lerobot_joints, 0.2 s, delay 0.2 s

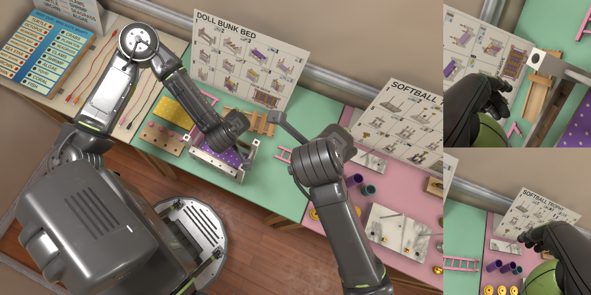R joints 113 38 -77 105 -99 97 -115, 478 -131 1206, 0 0 -100, 100 0 0, 96, tips 15 -12 123, 21 106 124, 4 106 125, -13 107 122, -28 104 102. L joints 106 23 -113 118 64 -87 91, 433 102 950, -10 32 -94, -99 -1 10, 96, tips 16 21 119, 17 -113 120, 4 -70 110, -12 -76 114, -27 -94 105. Torso joints 425. Base. Camera 191 -137 1829, 20 24 -95, 75 -66 -1
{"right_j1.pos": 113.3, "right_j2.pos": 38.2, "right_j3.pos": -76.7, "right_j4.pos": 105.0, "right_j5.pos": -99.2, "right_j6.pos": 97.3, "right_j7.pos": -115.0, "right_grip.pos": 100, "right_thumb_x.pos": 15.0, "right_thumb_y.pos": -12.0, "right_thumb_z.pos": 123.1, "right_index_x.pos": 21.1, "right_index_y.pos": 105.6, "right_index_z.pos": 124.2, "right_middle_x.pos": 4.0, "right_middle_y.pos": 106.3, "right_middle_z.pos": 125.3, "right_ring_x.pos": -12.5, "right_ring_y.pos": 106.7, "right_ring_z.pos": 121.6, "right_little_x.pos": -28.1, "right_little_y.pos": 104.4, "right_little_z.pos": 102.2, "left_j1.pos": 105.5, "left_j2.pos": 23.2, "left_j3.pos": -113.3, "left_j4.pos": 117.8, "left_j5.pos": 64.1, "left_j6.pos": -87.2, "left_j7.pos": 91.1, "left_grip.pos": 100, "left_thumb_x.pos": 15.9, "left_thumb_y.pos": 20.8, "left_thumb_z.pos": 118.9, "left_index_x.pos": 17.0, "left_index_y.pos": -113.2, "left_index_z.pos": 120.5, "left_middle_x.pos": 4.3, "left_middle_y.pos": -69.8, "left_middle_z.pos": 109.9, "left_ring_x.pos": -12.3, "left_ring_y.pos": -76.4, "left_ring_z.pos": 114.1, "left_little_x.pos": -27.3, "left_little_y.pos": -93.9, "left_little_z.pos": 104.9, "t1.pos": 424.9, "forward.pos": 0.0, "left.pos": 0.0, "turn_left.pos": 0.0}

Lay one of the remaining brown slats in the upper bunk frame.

{"right_j1.pos": 113.3, "right_j2.pos": 38.2, "right_j3.pos": -76.7, "right_j4.pos": 105.1, "right_j5.pos": -99.2, "right_j6.pos": 97.3, "right_j7.pos": -115.0, "right_grip.pos": 100, "right_thumb_x.pos": 14.9, "right_thumb_y.pos": -12.0, "right_thumb_z.pos": 123.1, "right_index_x.pos": 21.1, "right_index_y.pos": 105.6, "right_index_z.pos": 124.3, "right_middle_x.pos": 3.9, "right_middle_y.pos": 106.3, "right_middle_z.pos": 125.3, "right_ring_x.pos": -12.6, "right_ring_y.pos": 106.7, "right_ring_z.pos": 121.6, "right_little_x.pos": -28.2, "right_little_y.pos": 104.3, "right_little_z.pos": 102.2, "left_j1.pos": 105.5, "left_j2.pos": 23.2, "left_j3.pos": -113.3, "left_j4.pos": 117.8, "left_j5.pos": 64.1, "left_j6.pos": -87.2, "left_j7.pos": 91.1, "left_grip.pos": 76, "left_thumb_x.pos": 15.4, "left_thumb_y.pos": 12.6, "left_thumb_z.pos": 123.3, "left_index_x.pos": 14.8, "left_index_y.pos": -105.2, "left_index_z.pos": 123.6, "left_middle_x.pos": 6.5, "left_middle_y.pos": -44.1, "left_middle_z.pos": 75.4, "left_ring_x.pos": -10.5, "left_ring_y.pos": -40.0, "left_ring_z.pos": 70.5, "left_little_x.pos": -22.1, "left_little_y.pos": -39.9, "left_little_z.pos": 62.6, "t1.pos": 424.9, "forward.pos": 0.0, "left.pos": 0.1, "turn_left.pos": 0.0}
